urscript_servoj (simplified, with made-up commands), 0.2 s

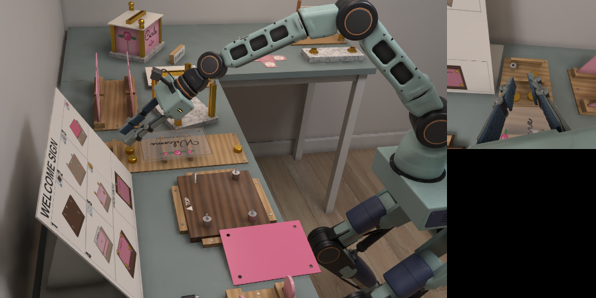R joints 20 40 8 79 25 14 123, 802 -154 89, 75 -2 -66, 20 -94 26, 29. Torso joints 187. Base. Camera 823 893 761, -21 -80 -57, -97 21 6
servoj([0.3441, 0.7063, 0.1330, 1.3795, 0.4408, 0.2502, 2.1515])
rq_move(201)
set_torso([0.187])
set_base([0.000, 0.000, 0.0000])

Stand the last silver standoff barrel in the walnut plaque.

servoj([0.2505, 0.8173, 0.0088, 1.1588, 0.4345, 0.4335, 2.4302])
